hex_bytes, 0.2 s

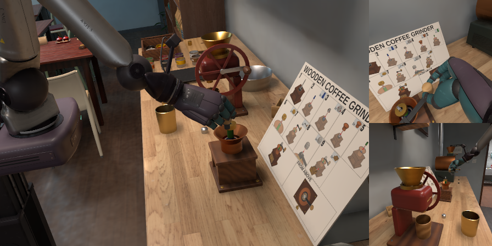R 48 397 774, 44 73 52, 76 0 -65, 10, tips 14 28 124, 15 62 126, 7 45 63, -10 43 56, -21 39 53. Base. Camera 1555, -6 47 88, 99 12 0

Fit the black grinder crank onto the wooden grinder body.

89283D81D6E77FB924FFF800800800800800800800800800800800800800800800800800800
